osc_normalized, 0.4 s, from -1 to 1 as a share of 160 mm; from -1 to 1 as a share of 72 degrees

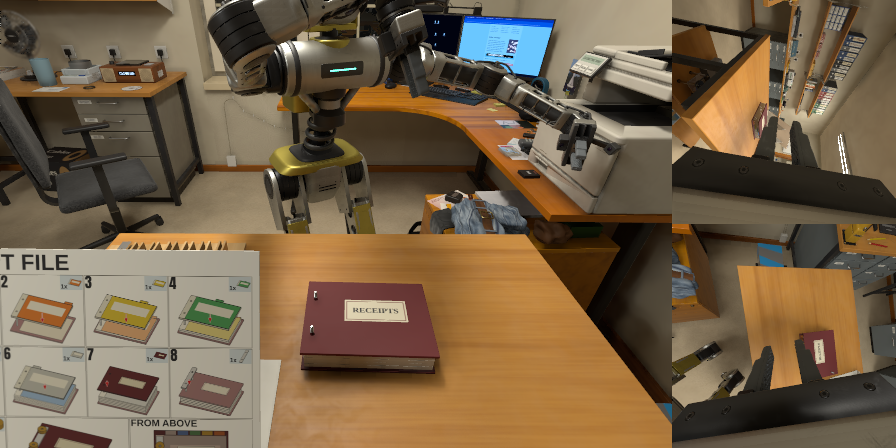R 391 14 1166, 45 16 -88, 86 -36 37, 31. L 516 417 988, 58 -80 -11, 3 -11 99, 19. Base. Camera 954 -458 1327, -74 39 -55, 46 89 1

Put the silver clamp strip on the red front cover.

[-0.183, -0.544, -0.236, 0.075, 0.121, -0.163, 0.44, 0.000, 0.000, 0.000, 0.000, 0.000, 0.000, 0.66, 0.000, 0.000, 0.000]
